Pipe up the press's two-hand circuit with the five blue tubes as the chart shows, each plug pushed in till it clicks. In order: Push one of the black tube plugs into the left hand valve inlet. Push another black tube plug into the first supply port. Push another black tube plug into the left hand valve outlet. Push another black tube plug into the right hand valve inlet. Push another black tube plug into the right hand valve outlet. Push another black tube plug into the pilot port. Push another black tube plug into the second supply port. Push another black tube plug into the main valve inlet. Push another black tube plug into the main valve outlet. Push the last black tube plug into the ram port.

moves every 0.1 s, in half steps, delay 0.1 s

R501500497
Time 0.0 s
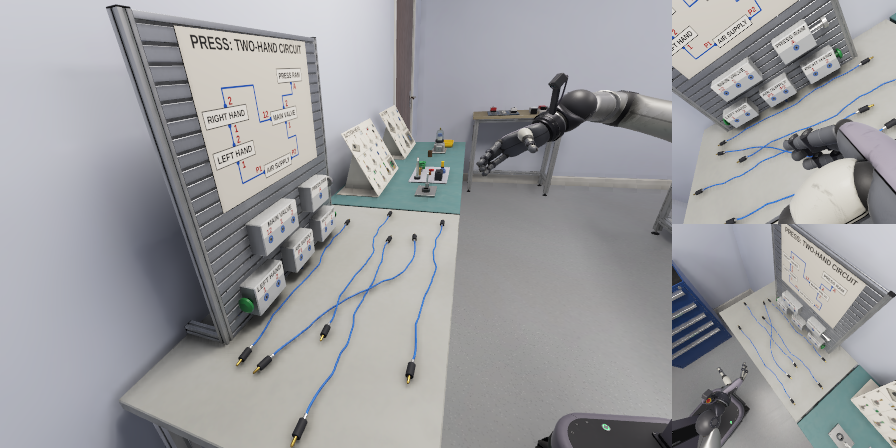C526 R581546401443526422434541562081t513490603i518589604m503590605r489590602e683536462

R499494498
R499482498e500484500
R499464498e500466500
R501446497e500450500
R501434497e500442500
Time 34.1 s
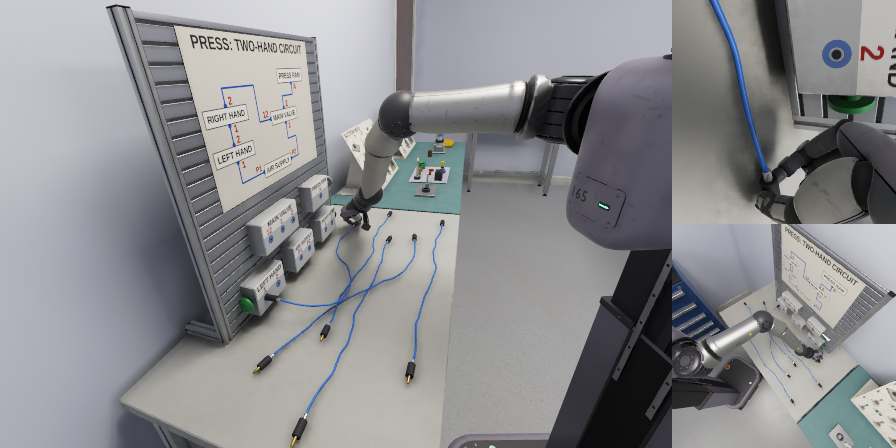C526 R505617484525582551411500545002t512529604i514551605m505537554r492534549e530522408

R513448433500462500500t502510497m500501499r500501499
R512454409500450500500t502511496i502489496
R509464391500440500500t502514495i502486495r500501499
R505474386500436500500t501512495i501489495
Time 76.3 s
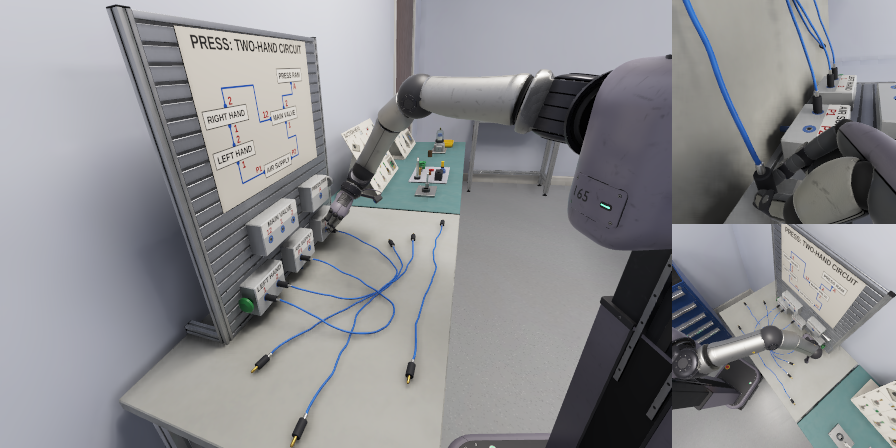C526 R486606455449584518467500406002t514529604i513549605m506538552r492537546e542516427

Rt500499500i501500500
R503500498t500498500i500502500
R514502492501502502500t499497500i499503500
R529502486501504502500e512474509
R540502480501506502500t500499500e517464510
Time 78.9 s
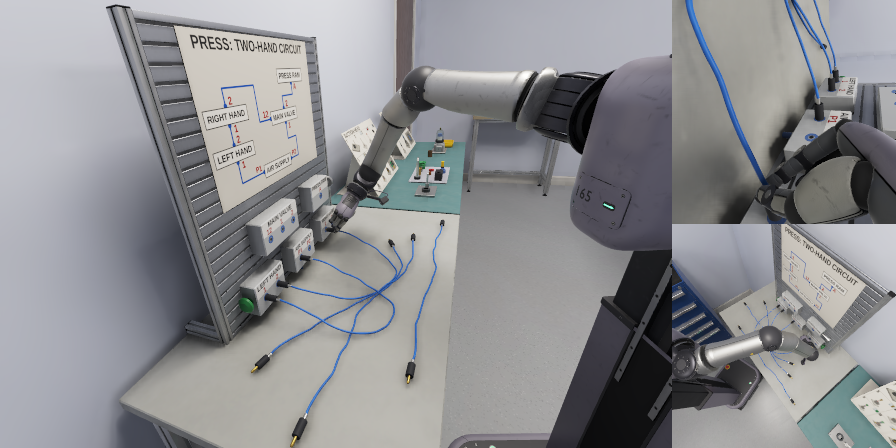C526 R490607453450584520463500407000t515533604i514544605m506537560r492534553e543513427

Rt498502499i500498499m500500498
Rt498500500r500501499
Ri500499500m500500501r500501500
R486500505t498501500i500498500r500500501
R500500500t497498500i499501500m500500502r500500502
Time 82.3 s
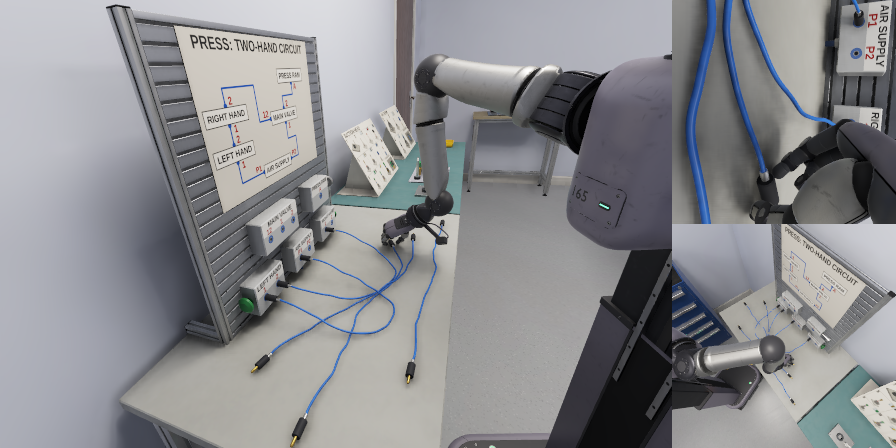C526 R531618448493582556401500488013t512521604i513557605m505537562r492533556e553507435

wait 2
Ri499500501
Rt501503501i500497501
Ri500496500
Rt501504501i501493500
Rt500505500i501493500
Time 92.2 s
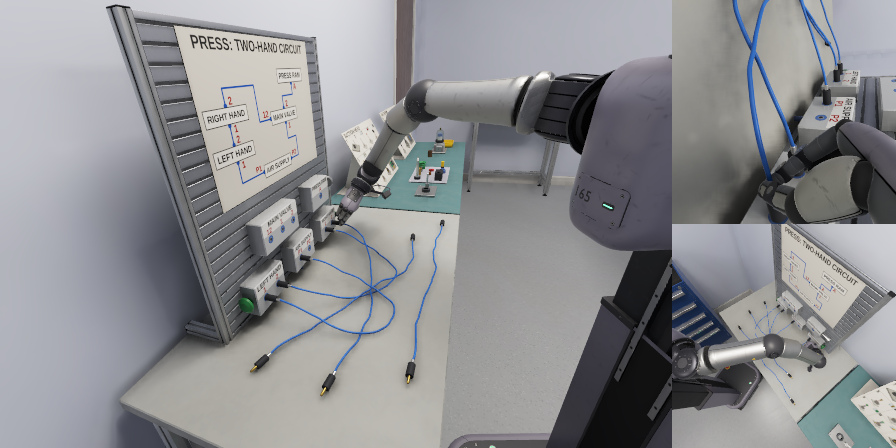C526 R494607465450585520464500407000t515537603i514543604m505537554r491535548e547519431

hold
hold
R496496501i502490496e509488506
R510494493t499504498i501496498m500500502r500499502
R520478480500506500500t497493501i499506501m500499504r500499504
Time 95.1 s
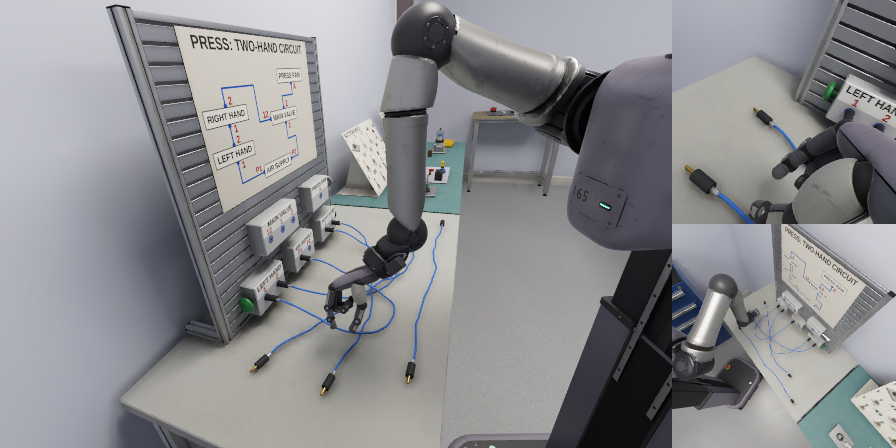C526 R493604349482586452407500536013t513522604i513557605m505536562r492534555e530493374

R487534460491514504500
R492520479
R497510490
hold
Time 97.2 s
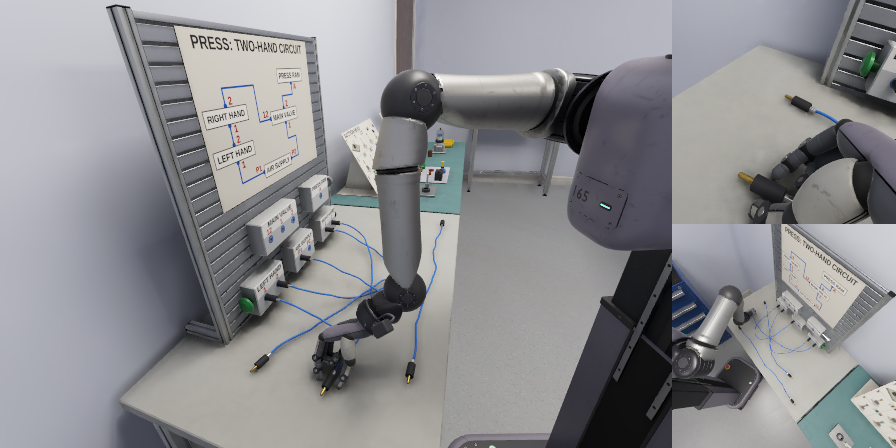C526 R486618337473582450412500547013t513521604i513557605m505536562r492534555e525514369

Rt499504500i500495500
Ri500495500
Rt499504500i500494500
Rt500504500i501494500
Rt500504500i501494500
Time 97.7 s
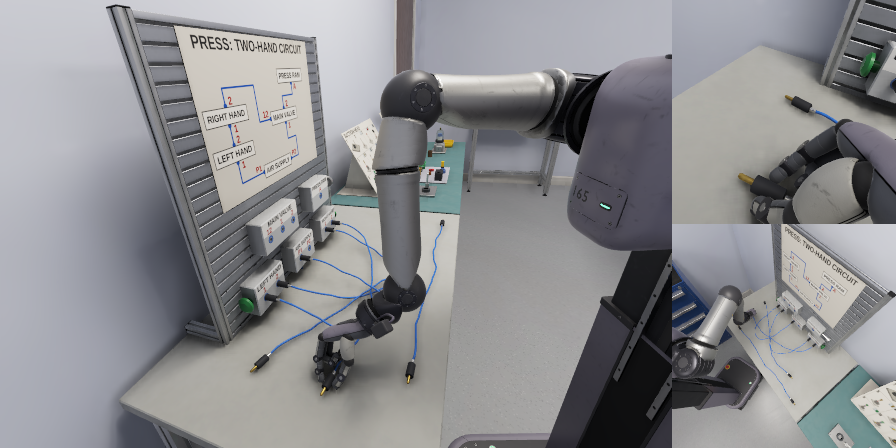C526 R486618336473582450412500547007t513525604i513552606m505537562r492534555e525514369

hold
Rt500509497i501490496r500500499
Rt501518493i503481491m500500497r500500497
Rt502525489i505475487
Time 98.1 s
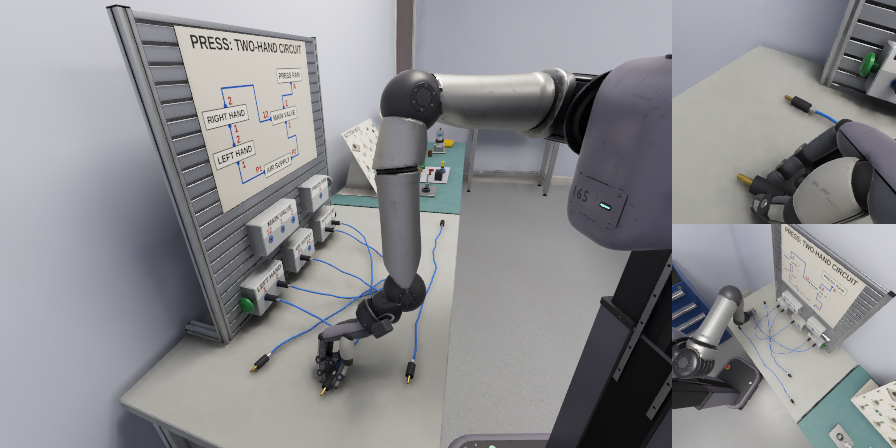C526 R486618337473582450412500547004t513526605i513549606m505537562r492534555e525514369

Ri504477488
Rt502525489i503477488m500500497r500500498
R502502499t502524490r500500498
Rm500500497r500500498
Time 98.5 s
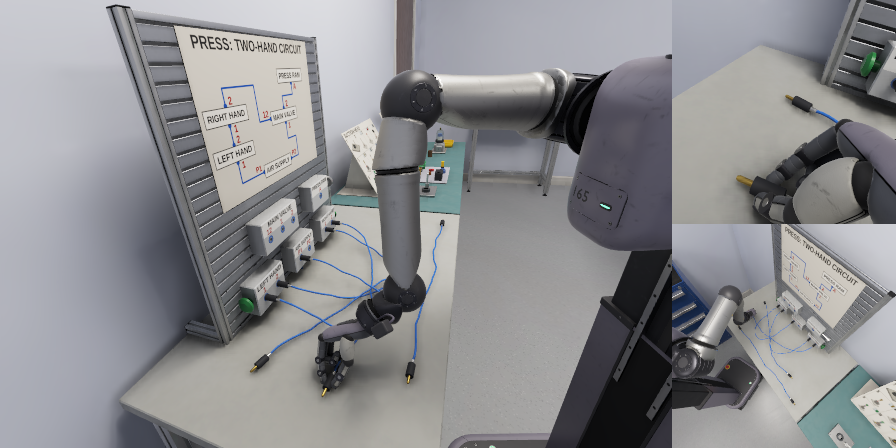C526 R486619336473582450412500547002t513527604i514547605m505537559r492534552e525514369

hold
Rm500500497r500500498
R502500499500502500500
R500490500502504503500
R500478503503508508500m500501498r500501498
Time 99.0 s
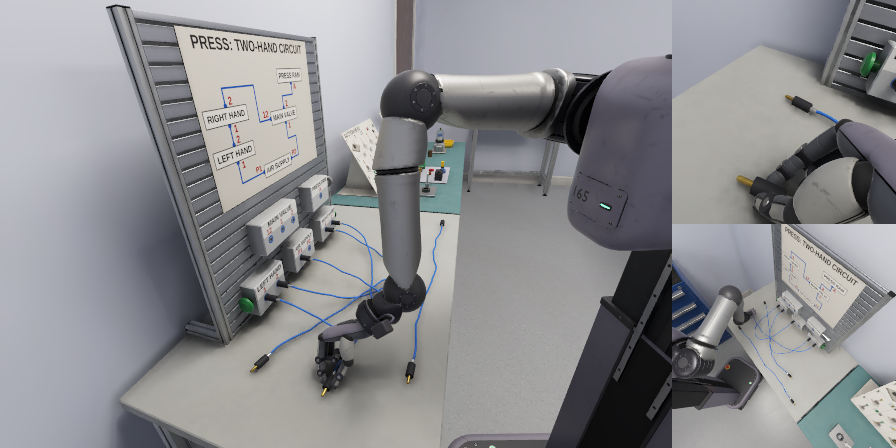C526 R486618336473582450412500547002t513527604i513547605m506537554r492534549e525514369

R496462508502518516500t503522491i504480490e504484495
R494452515503530525500t502514495i502487495e501490504
R484442529506544528500t502511496i502490496r500501499e500490507
R476436545509556526500t502513496i502488496
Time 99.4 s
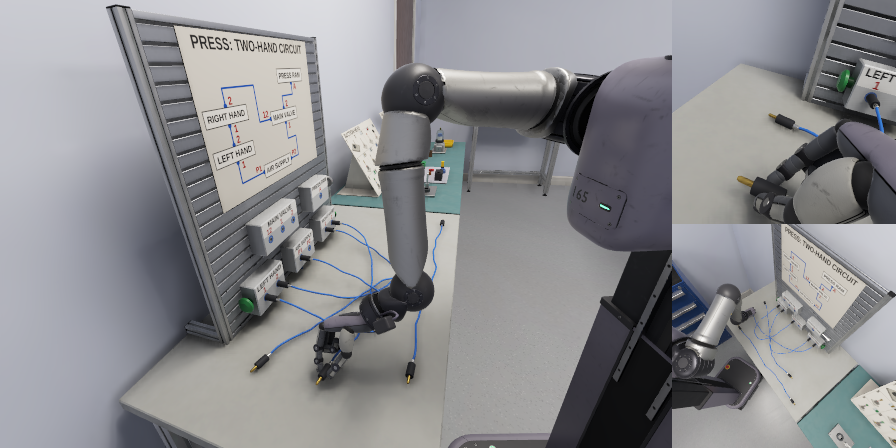C526 R485612338459580455418491557003t513527604i513548605m506538553r492535547e526512368

R467434559509564516500t503516495i503485494
R464434566506566505500t502518494i503483493r500501500
R465436573499568496500t503520493i504480491
R464438576494568489500t503522491i503477489
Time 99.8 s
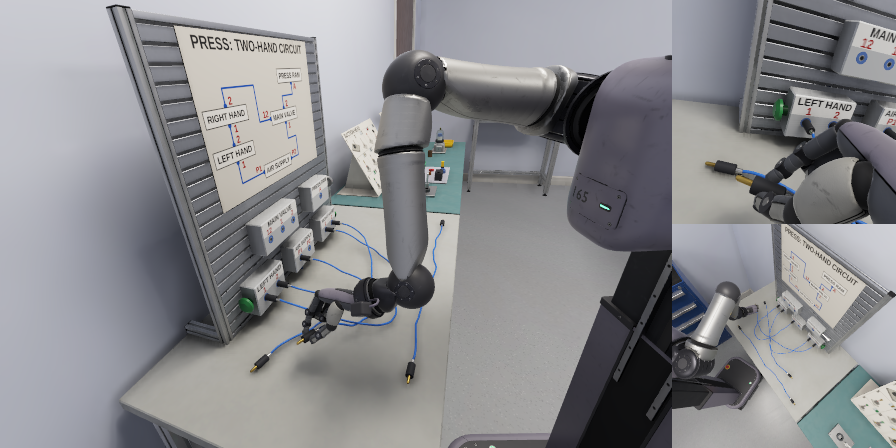C526 R478601349440577478445482582003t513528604i515548606m506538553r492536547e526508369

R468440578490568487500t503520492i503479490e509454536
R471442579486568485500t502517493i503482492
R475442581485568486500t502511497i502489496
R480442584485568486500
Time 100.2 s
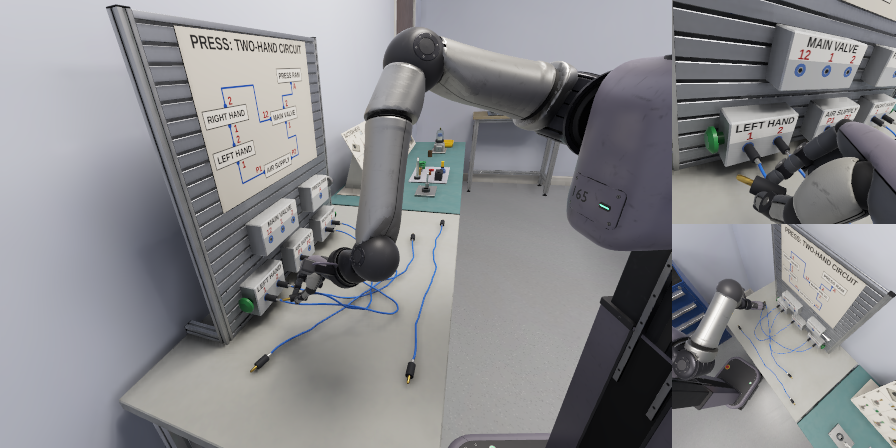C526 R473591364441581497481490598002t513528604i516548606m506538553r492537547e528500376

R484440589484568489500i498488495
R486440592487566492500
R486446585491558494500t502512496i501489496
R485458574495546496500
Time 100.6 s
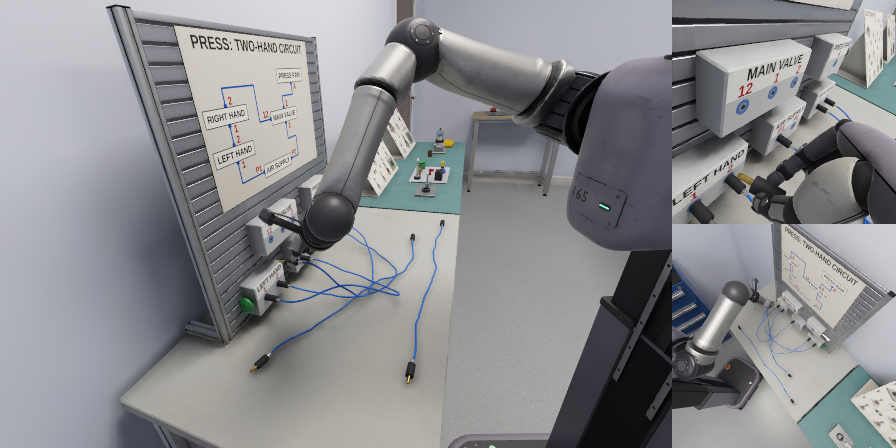C526 R470581379448584512520499598004t514527605i513548605m506538553r492537547e529496385

R481474554496532498500
R479486536497522500500
R484496519500512500500
hold
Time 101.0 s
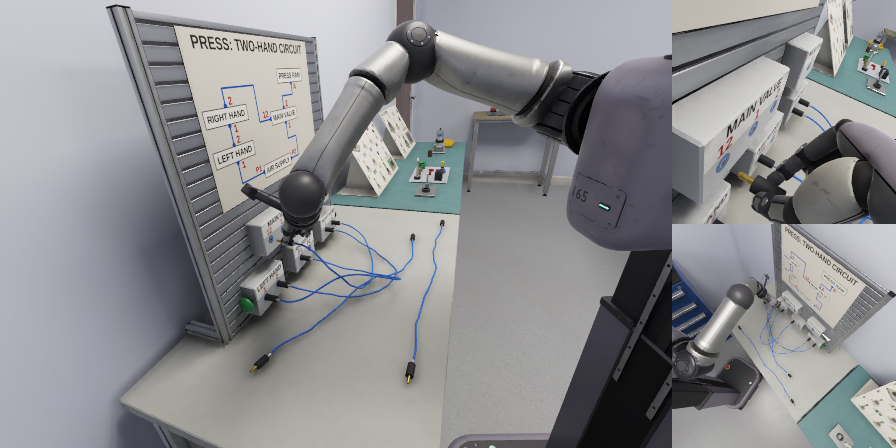C526 R467577389452586519538501593003t514527604i513548606m506538553r492537547e530496390

R498498501
hold
hold
hold
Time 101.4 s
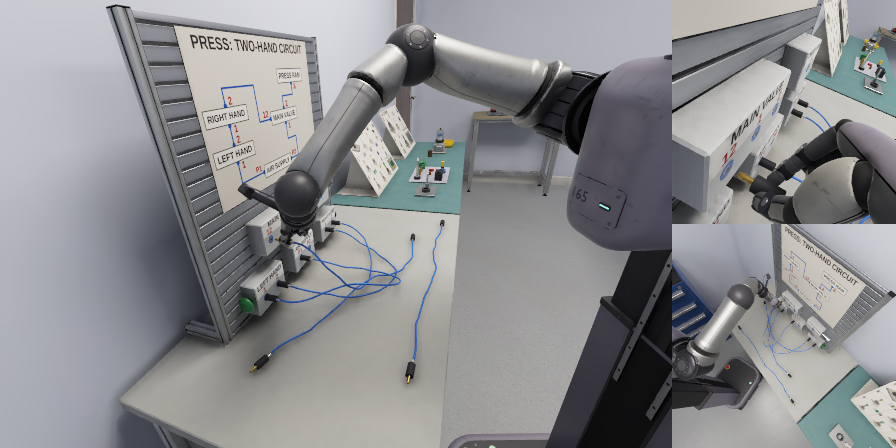C526 R466577390452585520539501592003t514527604i513548606m506538553r492537547e529497390

hold
R502498496
hold
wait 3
R496498501499496496500
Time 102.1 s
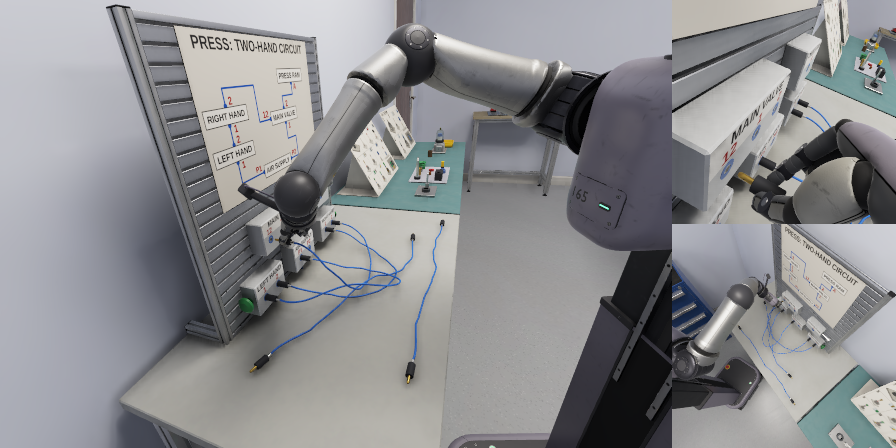C526 R466577389452585520539501592003t514527604i513548606m506538553r492537547e529497390

R491498504497494490500
R488498507
R488500507
R490500503
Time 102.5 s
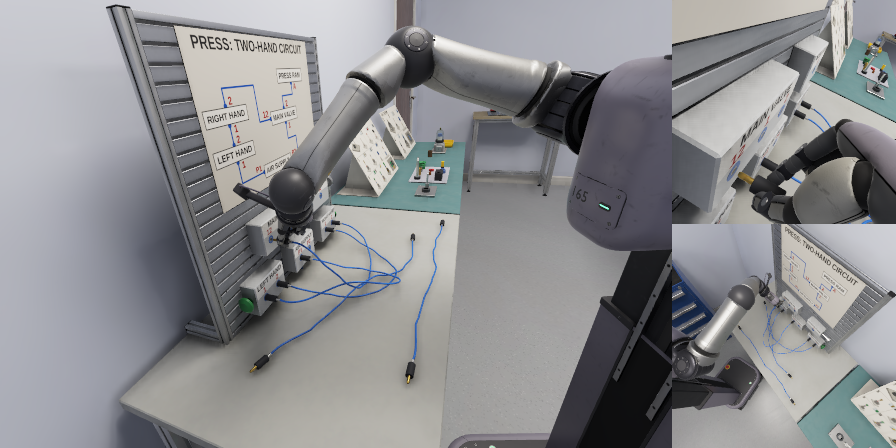C526 R465578390455588518537500593003t514527604i513548606m506538553r492537547e529498390

R491498502
hold
hold
Rt500511496i502489496
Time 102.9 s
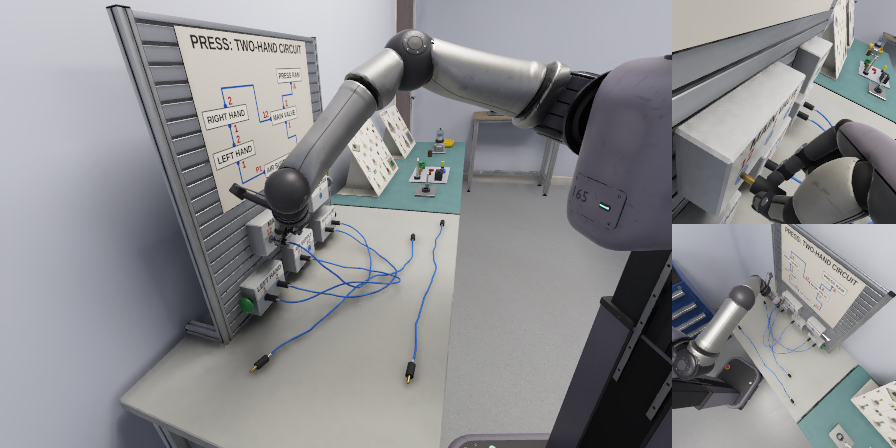C526 R463578391456588517537500593003t514527604i513548606m506538553r492537547e529499390

hold
hold
R496498501t501510497i502490496
R491498502t501509498i502491497
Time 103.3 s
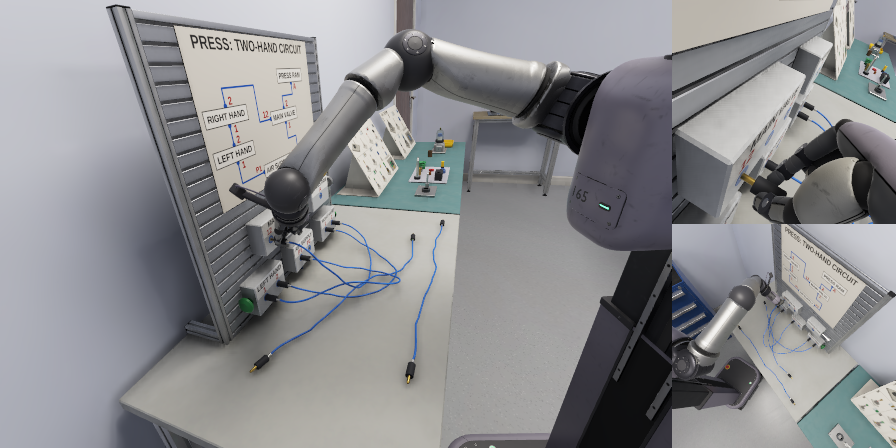C526 R463578391456588517537500593003t513527604i513548606m506538553r492537547e529499390

R488498504i501491497
R485498504t501510497i501490496
R488500504t503511497i502488496
R491500502t503512496i502487495
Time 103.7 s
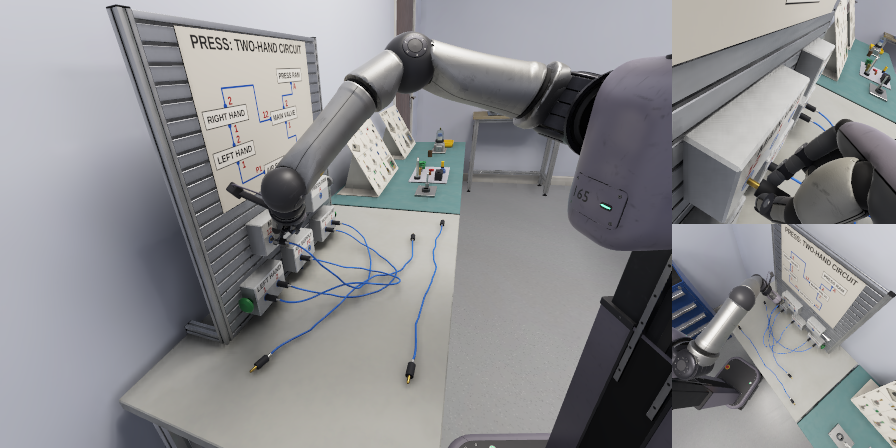C526 R461577391455588518537500593001t512529604i514547605m506538553r492537547e528500390

Rt502504499i501496499
Rt500501500m500500502r500499502
Rt500502499i501496499m500499503
Rt499500501i500500501m500499509r500497508
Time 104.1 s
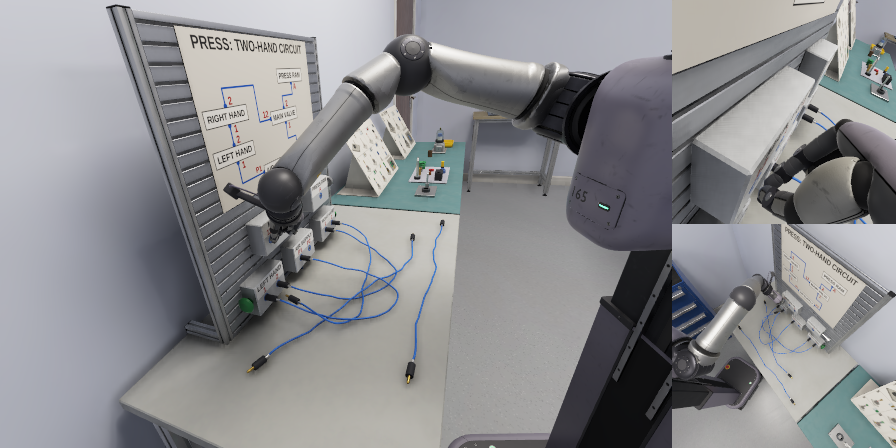C526 R460578392456588517537500593000t513533603i515543604m506538554r492536548e528501390

Rr500498507
R502498499i499499501
Rt500503501
Rt500499500i500502500
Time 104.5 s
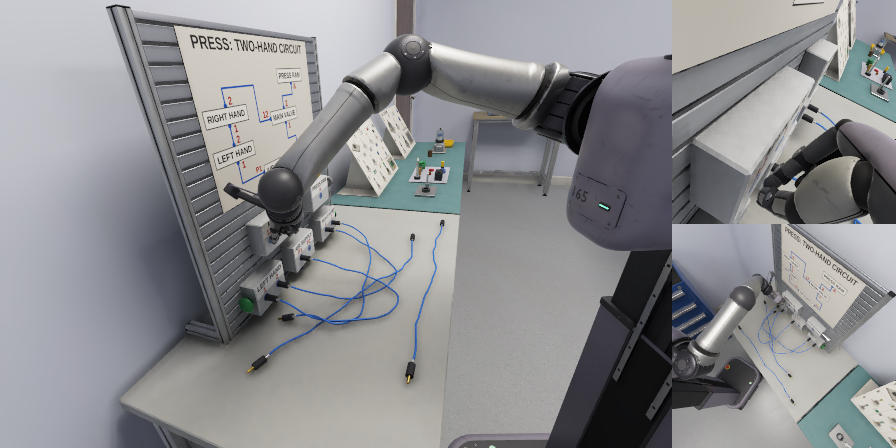C526 R460578392455588517537500593000t513532604i514543605m506537562r492534555e528501390

R503498498t500493500i499510500m500500501
R505498496i499510500
R512498493501500502500
R524500489502500506500
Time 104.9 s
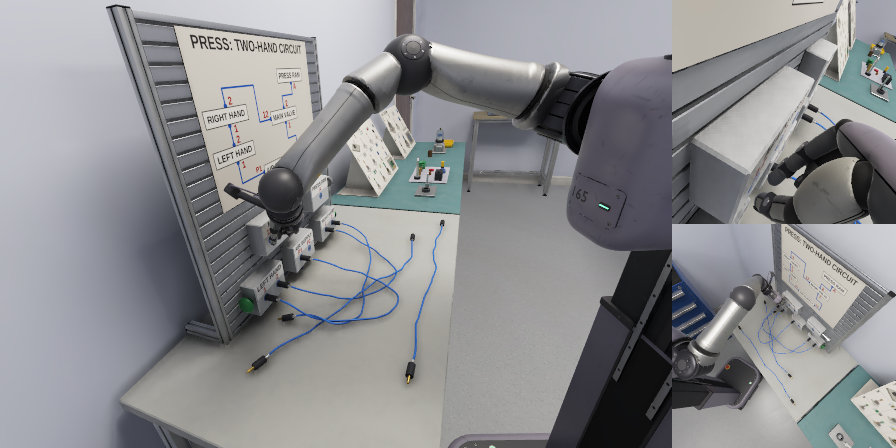C526 R461578392455588517537500593005t513527604i513551605m506537563r492534555e528501390

R536502485504500509500
R542504483505500514500
R535502487
R521500492
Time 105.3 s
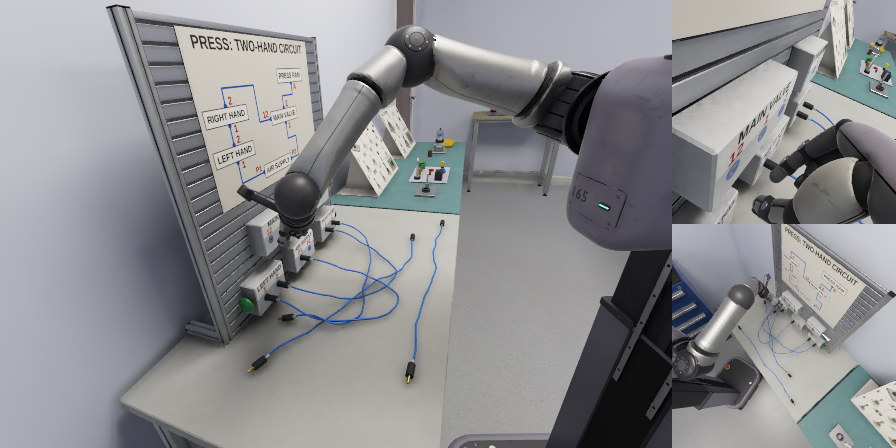C526 R466578390450585519537500593007t513525604i513553605m506537563r492534555e529498390

hold
R503498498501500502500
hold
hold
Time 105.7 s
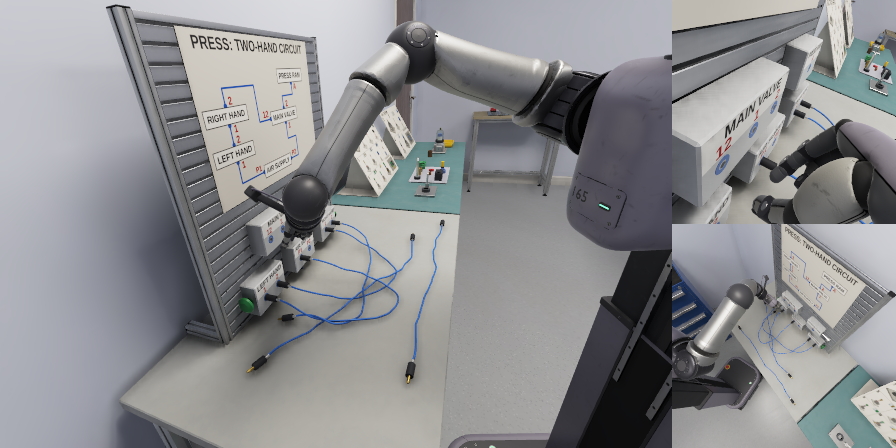C526 R467578389449584520537500593007t513525604i513553605m506537563r492534555e530496390

hold
R512516483t500496500i500504500
R525534467499502498500
R539556446
R547568435499500496500
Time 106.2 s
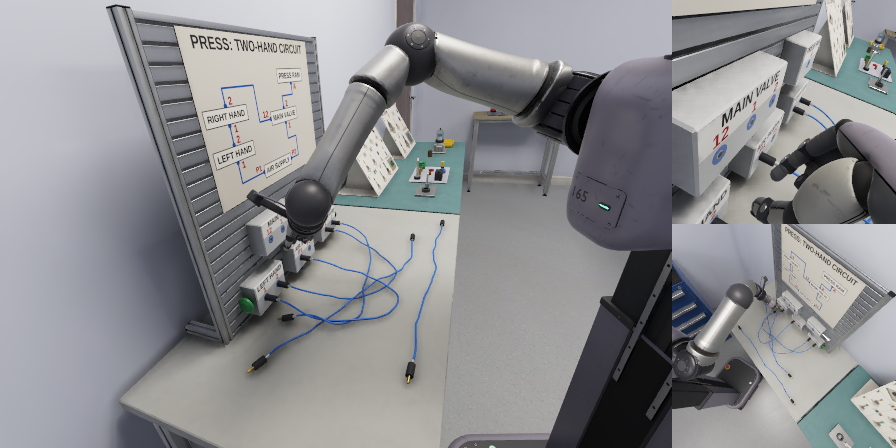C526 R469581387449584520537500593011t513523604i513556605m506537563r492534555e529498388

R548570437
R544562445
R532544459499500498500
R521528472
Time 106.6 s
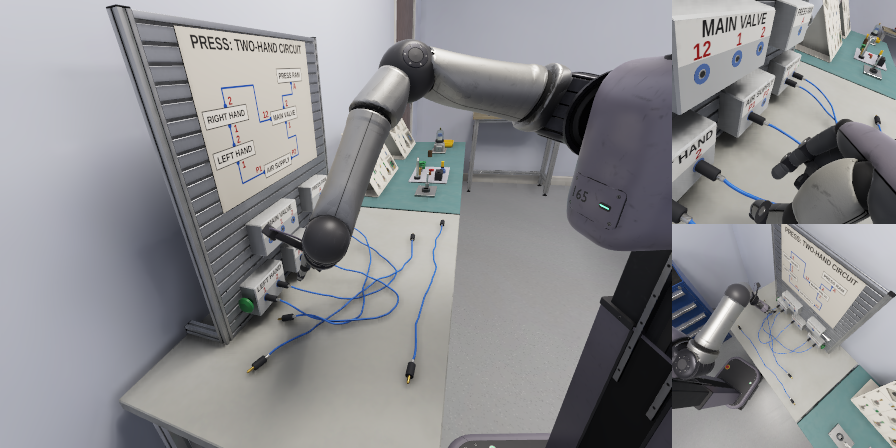C526 R476592377451585520537500593013t513522604i513557605m506537563r492534555e526504382

R511514484
R507506492
hold
hold
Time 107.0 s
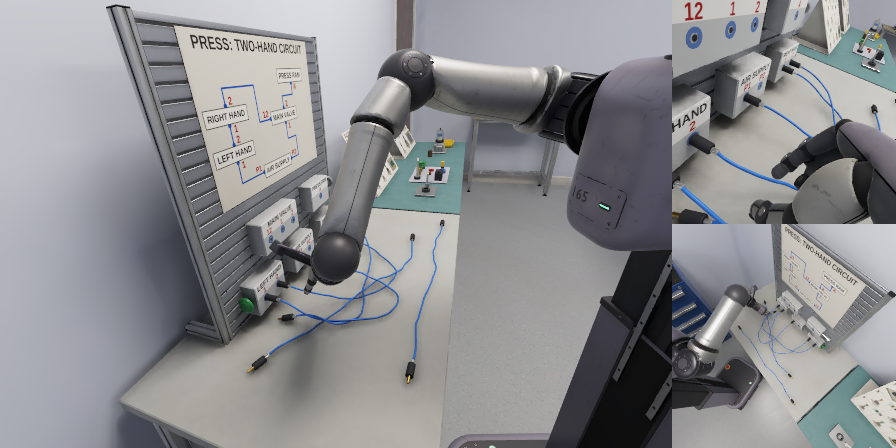C526 R479596373451585520537500593013t513522604i513557605m506537563r492534555e526506379

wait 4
R501498502
hold
hold
hold
R495508504500480500500
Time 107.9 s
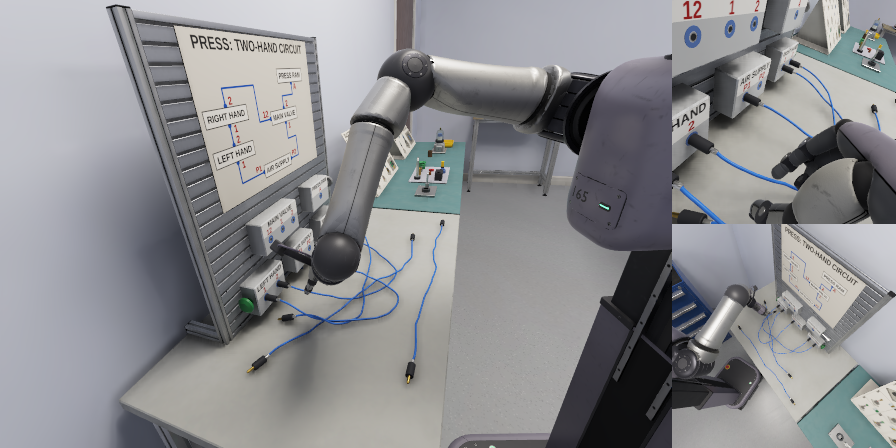C526 R479596373451585519537500593013t513522604i513557605m506537563r492534555e526506380

R486518511499460498500
R476536521500442500500
R467548527500432500500
R467556527500430500500
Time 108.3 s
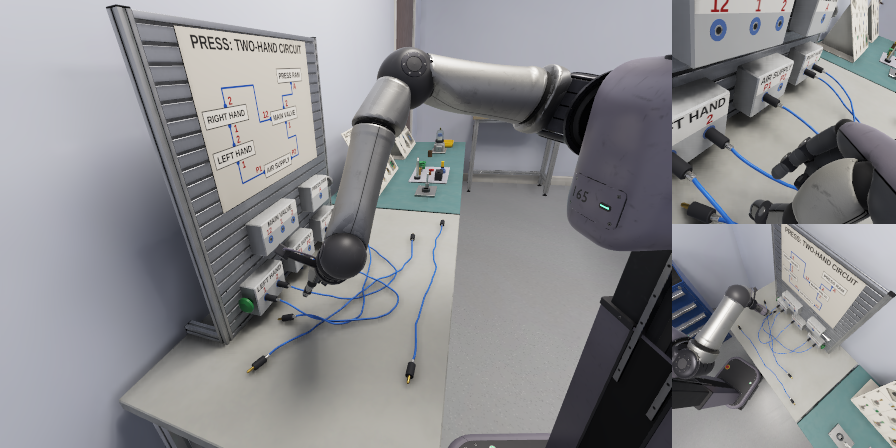C526 R476599375449585510519500598013t513522604i513557605m506537563r492534555e526506382

R469556523499438498500
R475552513499458498500
R478542504500478500500
R478530494
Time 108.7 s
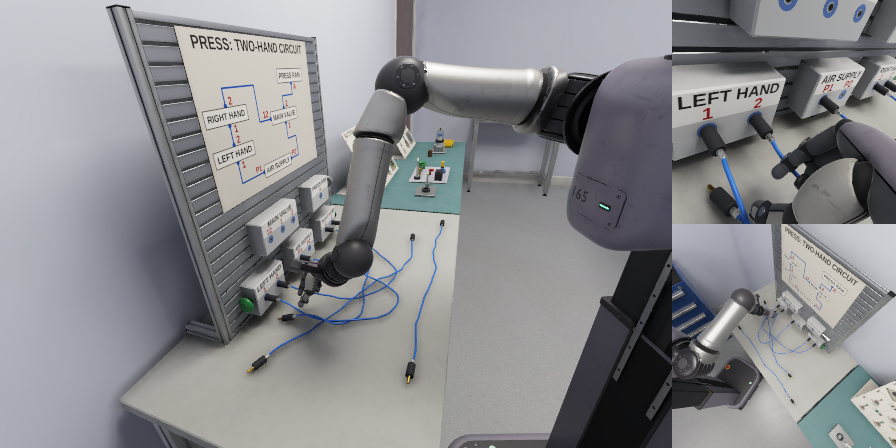C526 R471608378449585491484500599013t513522604i513557605m506537563r492534555e525509386

R476520485
R477512482i499500500
R478506481
hold
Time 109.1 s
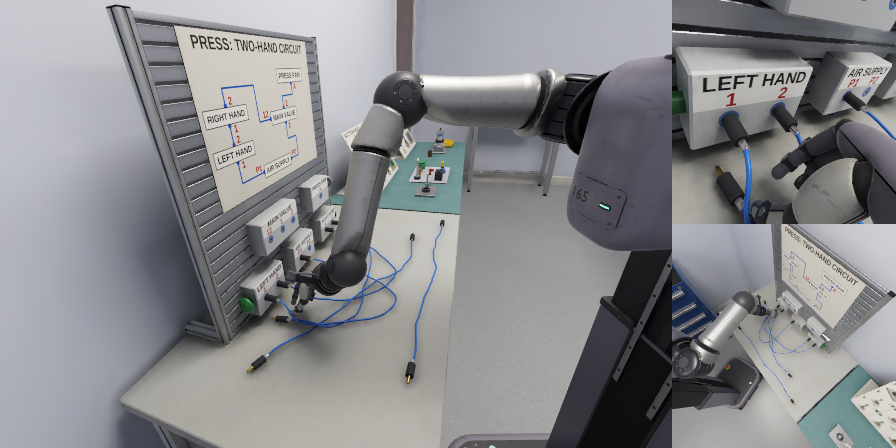C526 R467613377449585490480500598013t513522604i513557605m506537563r492534555e525514384

R493500490m499500500
hold
hold
Rt500498501
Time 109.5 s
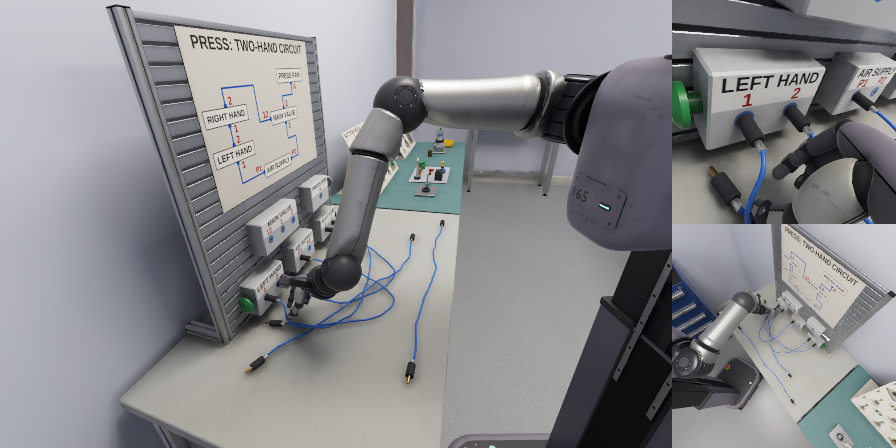C526 R465613375449585490480500598012t513523604i512557605m505537563r492534555e524515383

hold
R499500498495494504500t500501500i501497499
R497504500486486511500t500501500i500499500
R497506500478478517500i500499500
R500510497474474519500
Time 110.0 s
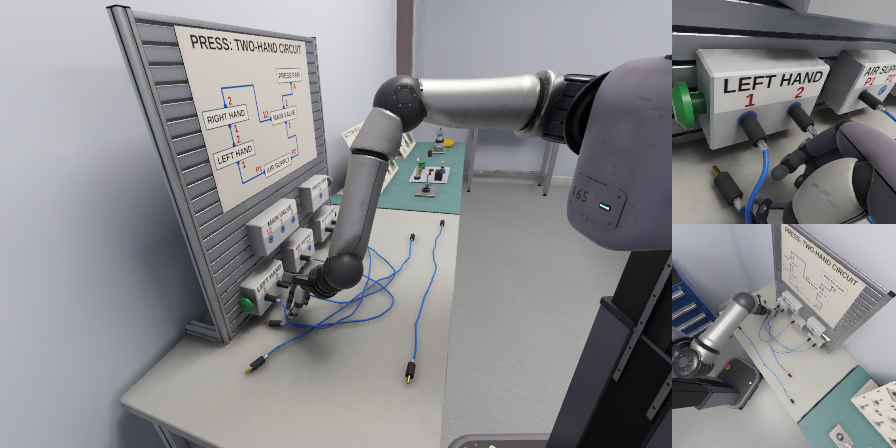C526 R464614375447583483476504597010t513524604i513555605m505537563r492534555e524515384

R501510494476476518500
R499508488479480516500
R498506484486484511500m501500500
R498506481t500498500
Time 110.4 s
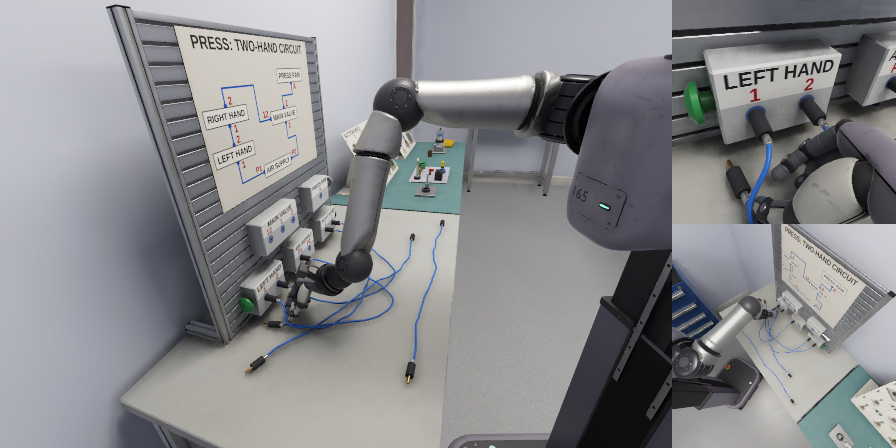C526 R464615374442574465462513592009t513525604i513556605m505537563r492534555e525516391

R500506483497496502500t499497500
hold
R501500492t499497501
Rt499497501
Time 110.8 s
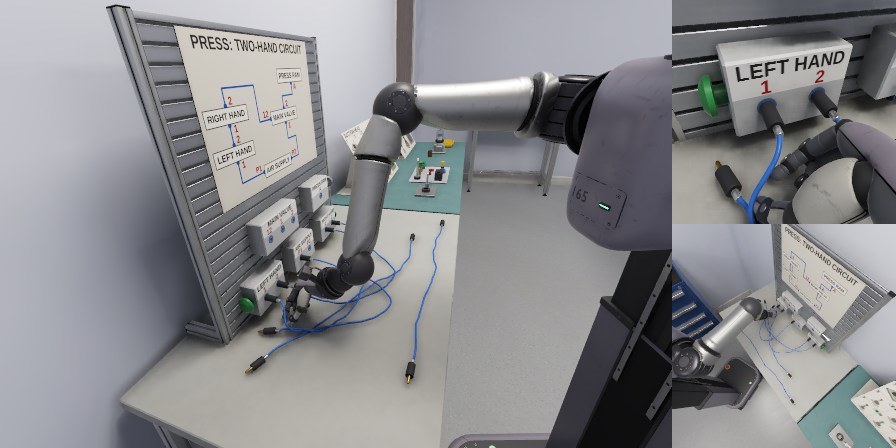C526 R463616372442572462459515590009t513525604i513555605m506537563r492534555e525518391

hold
Rt499496501
hold
R500500497500500500500
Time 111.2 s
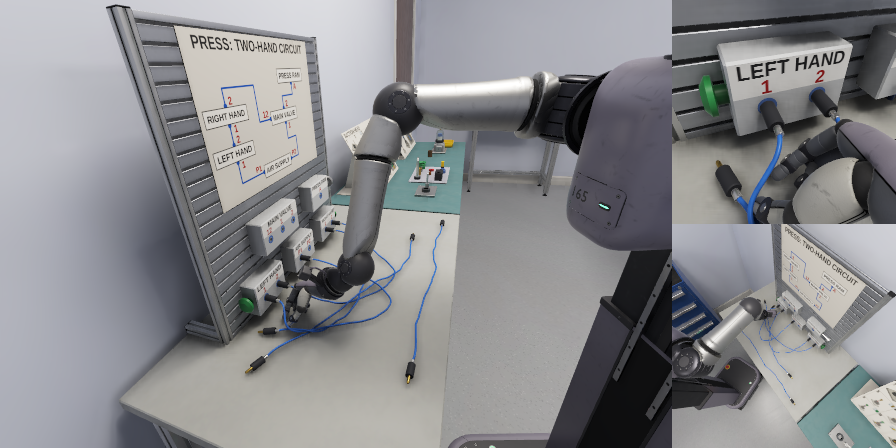C526 R464616371442572462459515590010t513524605i513555605m506537563r492534555e525518391

hold
R502498499t499497500
R509496506502504499500
R518492514502510496500
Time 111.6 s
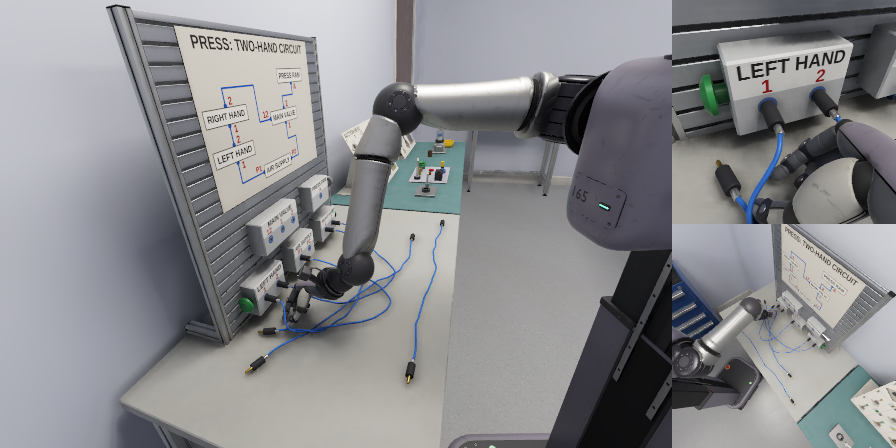C526 R464616371442572462459515590011t512523605i513555605m506537563r492534555e525518391

R528484524506522491500
R535472531509534486500
R542456523513548478500t501501500
R548444507515560474500t501502500
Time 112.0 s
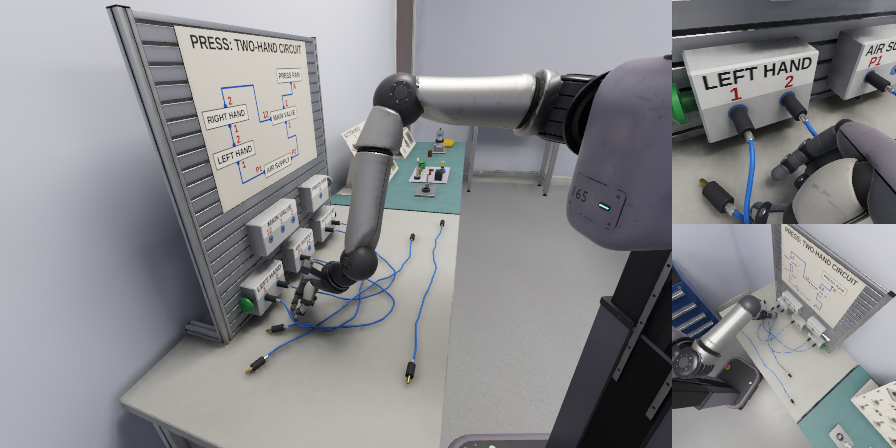C526 R468613376442576472473514595013t512521605i513555605m506537563r492534555e525514391

R557438483517566470500
R563438464517566470500
R560448453516558471500t500501500
R553462453513546478500
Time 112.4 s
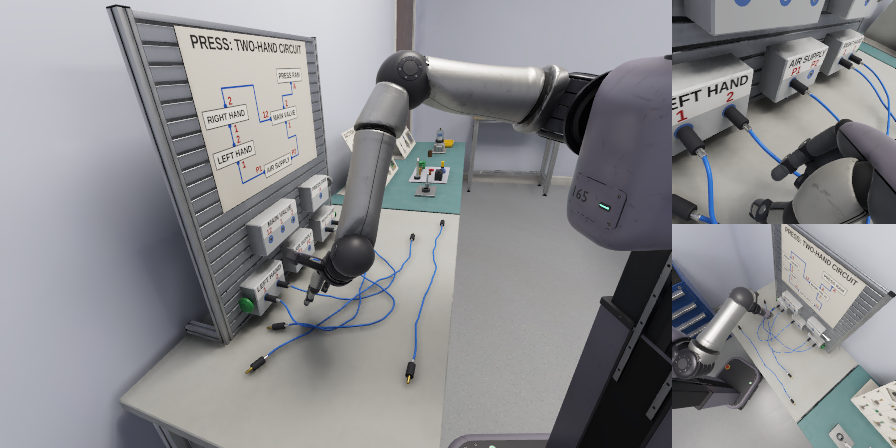C526 R477603375450586500511506599011t513523605i513555605m506537563r492534555e526506385

R535476464509528486500
R522488476
R512494489500504497500
hold
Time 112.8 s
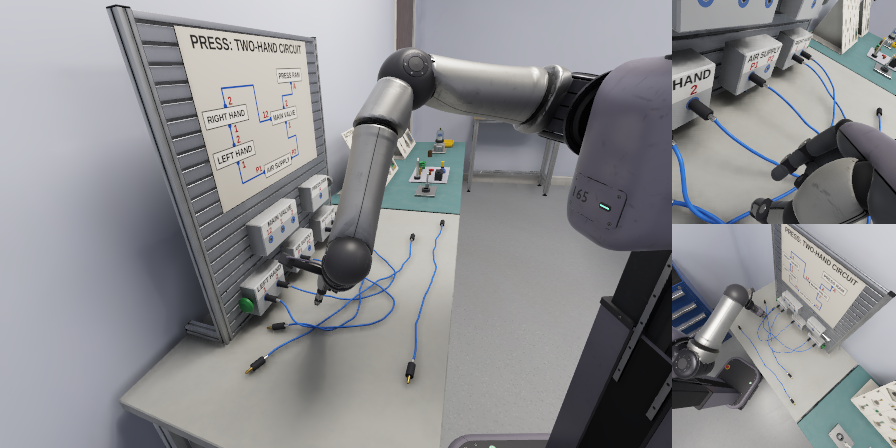C526 R483600369458590512527500596010t513523605i513555605m506537563r492534555e526506379

R503498498
hold
hold
R487498492501500502500t500492500i500508500
R472498486501498502500t500483500i500517500
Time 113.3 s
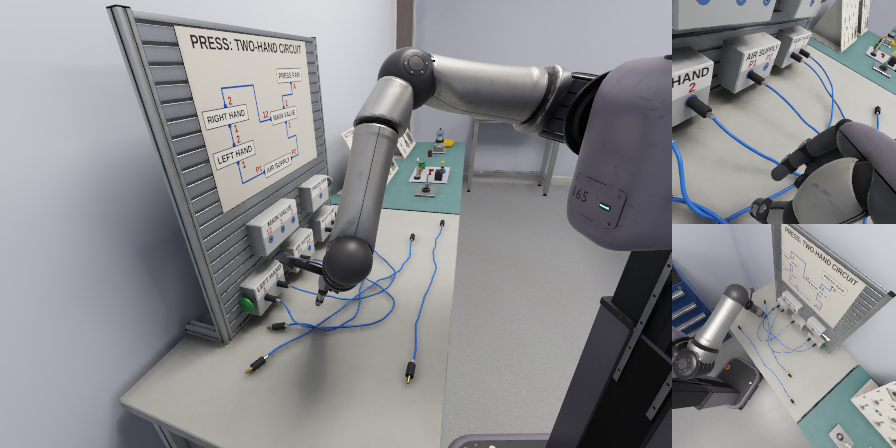C526 R483600369458590511527501596011t513523605i513556605m506537563r492534555e526506379

R453500477501496504500t500478500i500522500
R439504471502494506500
R431510467503494508500
R431516467503492508500
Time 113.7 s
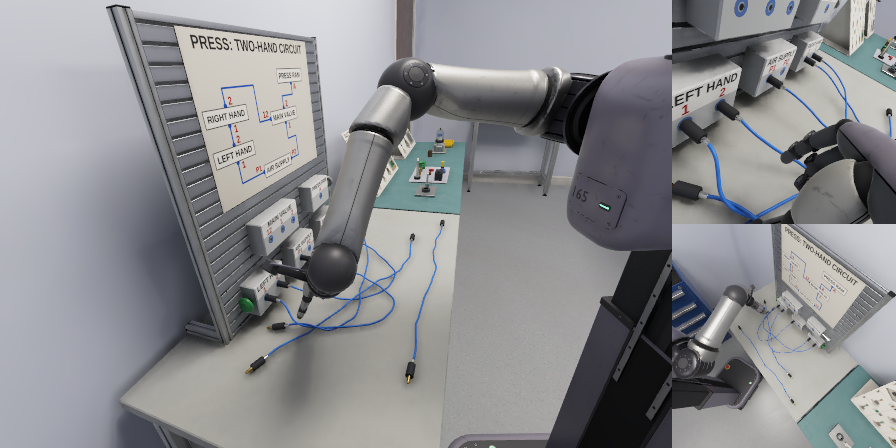C526 R475600365456589511525500597042t512502605i513577605m506537563r492534555e525509376

R439522471
R448524477502494506500
R462524483
R476522488501496504500
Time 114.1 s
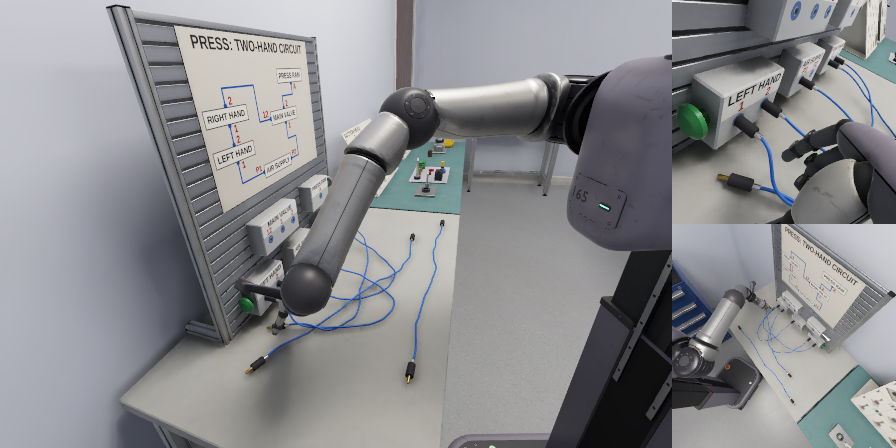C526 R464604361453588511522499598045t513500605i513579605m506537563r492534555e525519370

R488518491
R495512496
hold
hold
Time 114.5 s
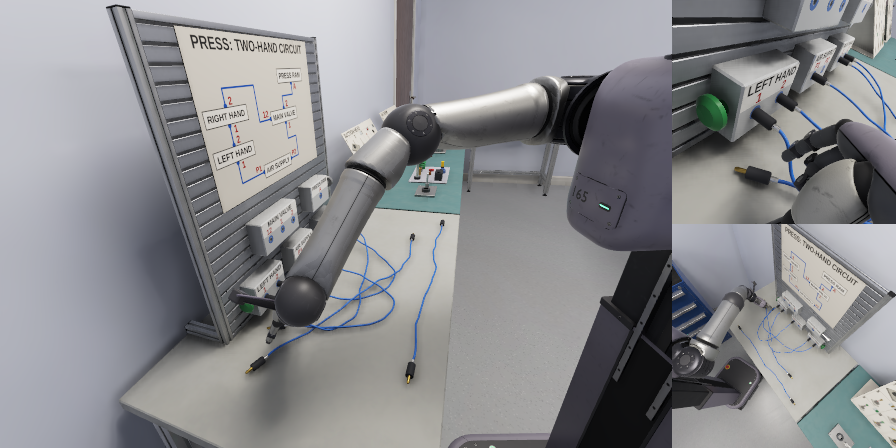C526 R462607360452587511521500598045t513500605i513579605m506537563r492534555e525525367

hold
R498510504498500501500
R493520508
R487532512
R484538515
